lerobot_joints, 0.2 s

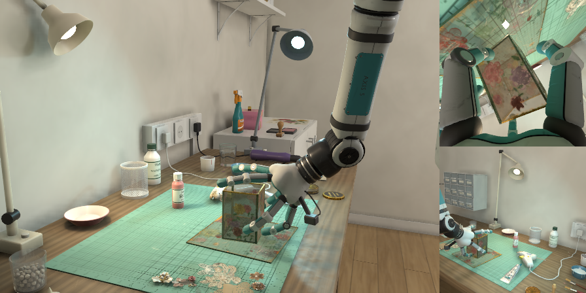R joints 64 61 100 95 46 -155, 476 -431 72, 77 6 -63, 63 5 77, 158, tips 0 -61 146, 70 -22 147, 64 89 136, -64 89 136, -70 -22 147. Torso joints 748. Camera 237 392 391, 35 -91 -20, -93 -36 1
{"j1.pos": 63.5, "j2.pos": 61.2, "j3.pos": 99.6, "j4.pos": 95.2, "j5.pos": 46.2, "j6.pos": -154.9, "grip.pos": 100, "thumb_x.pos": 0.0, "thumb_y.pos": -61.4, "thumb_z.pos": 145.9, "index_x.pos": 70.3, "index_y.pos": -22.3, "index_z.pos": 147.4, "middle_x.pos": 64.4, "middle_y.pos": 88.8, "middle_z.pos": 135.6, "ring_x.pos": -64.4, "ring_y.pos": 88.8, "ring_z.pos": 135.6, "little_x.pos": -70.4, "little_y.pos": -22.5, "little_z.pos": 147.3, "t1.pos": 748.3}

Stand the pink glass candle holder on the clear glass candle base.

{"j1.pos": 63.5, "j2.pos": 61.2, "j3.pos": 99.6, "j4.pos": 95.2, "j5.pos": 46.2, "j6.pos": -154.9, "grip.pos": 100, "thumb_x.pos": 0.0, "thumb_y.pos": -59.2, "thumb_z.pos": 145.1, "index_x.pos": 69.8, "index_y.pos": -22.4, "index_z.pos": 146.6, "middle_x.pos": 64.2, "middle_y.pos": 89.2, "middle_z.pos": 135.5, "ring_x.pos": -64.2, "ring_y.pos": 89.2, "ring_z.pos": 135.5, "little_x.pos": -70.5, "little_y.pos": -22.9, "little_z.pos": 147.4, "t1.pos": 748.3}
